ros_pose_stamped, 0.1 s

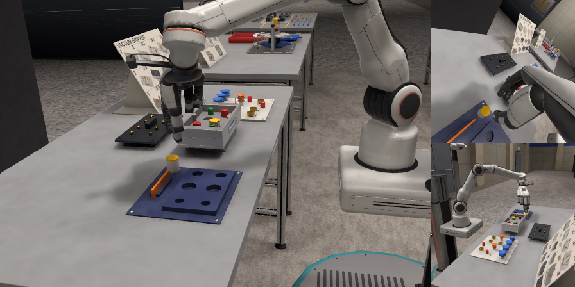R 600 237 107, 0 -1 -100, 42 -91 1, 39, tips 21 36 177, 34 96 179, 9 97 178, -14 57 94, -30 56 85. Base. Camera 251 1203 468, 23 -90 -37, -97 -23 -4
pose: {position: {x: 0.5999, y: 0.2371, z: 0.1067}, orientation: {x: 0.976, y: 0.216, z: 0.000, w: 0.007}}
gripper: {position: 0.0387}
thumb: {thumb_x: 0.0212, thumb_y: 0.0365, thumb_z: 0.1769}
index: {index_x: 0.0341, index_y: 0.0963, index_z: 0.1786}
middle: {middle_x: 0.0091, middle_y: 0.0966, middle_z: 0.1778}
ring: {ring_x: -0.0138, ring_y: 0.0571, ring_z: 0.0936}
little: {little_x: -0.0302, little_y: 0.0556, little_z: 0.0849}
base: {forward: 0.0000, left: 0.0000, turn_left: 0.000}

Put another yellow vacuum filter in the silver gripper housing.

pose: {position: {x: 0.6060, y: 0.2570, z: 0.0775}, orientation: {x: 0.978, y: 0.208, z: 0.001, w: 0.003}}
gripper: {position: 0.0383}
thumb: {thumb_x: 0.0215, thumb_y: 0.0370, thumb_z: 0.1769}
index: {index_x: 0.0340, index_y: 0.0963, index_z: 0.1786}
middle: {middle_x: 0.0091, middle_y: 0.0972, middle_z: 0.1778}
ring: {ring_x: -0.0139, ring_y: 0.0563, ring_z: 0.0930}
little: {little_x: -0.0300, little_y: 0.0549, little_z: 0.0843}
base: {forward: 0.0001, left: -0.0001, turn_left: 0.000}
